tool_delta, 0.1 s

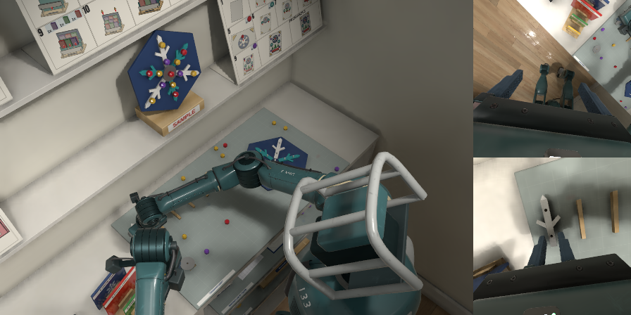R -288 1317 767, -19 97 18, 69 0 73, 24. L -155 966 423, 0 100 0, 27 0 96, 110. Base. Camera 1354, -1 77 64, 100 1 0

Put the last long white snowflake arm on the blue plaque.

R499500505 L500500500 B500500500
